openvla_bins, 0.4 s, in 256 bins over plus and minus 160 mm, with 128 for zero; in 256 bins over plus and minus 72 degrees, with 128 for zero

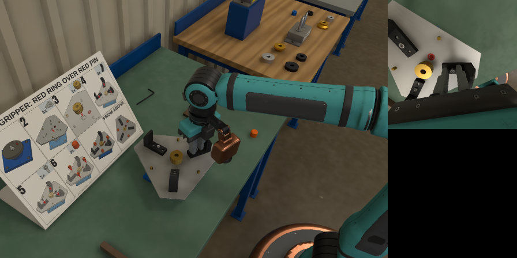R 7 53 975, -9 69 72, 77 -42 49, 19. Base. Camera 832, 8 -69 -72

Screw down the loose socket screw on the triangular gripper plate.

128 128 128 129 119 118 43 128 128 128
